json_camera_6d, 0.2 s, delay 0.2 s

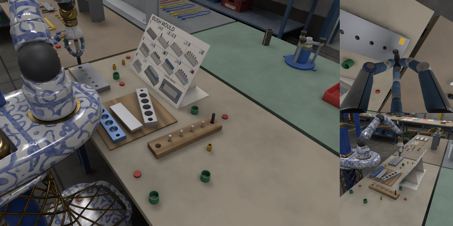R -458 -293 1266, -4 76 65, -48 -59 66, 12, tips 0 -12 146, 13 8 146, -13 8 146. Base. Camera 707, 3 -76 -64
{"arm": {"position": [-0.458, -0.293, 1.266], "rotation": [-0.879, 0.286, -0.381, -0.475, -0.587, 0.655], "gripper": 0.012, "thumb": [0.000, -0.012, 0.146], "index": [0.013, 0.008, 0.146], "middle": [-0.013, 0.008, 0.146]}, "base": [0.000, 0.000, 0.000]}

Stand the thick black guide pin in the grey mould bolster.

{"arm": {"position": [-0.457, -0.281, 1.268], "rotation": [-0.879, 0.288, -0.381, -0.476, -0.589, 0.653], "gripper": 0.000, "thumb": [0.000, 0.006, 0.136], "index": [-0.013, -0.005, 0.128], "middle": [0.012, -0.006, 0.129]}, "base": [0.000, 0.000, 0.000]}
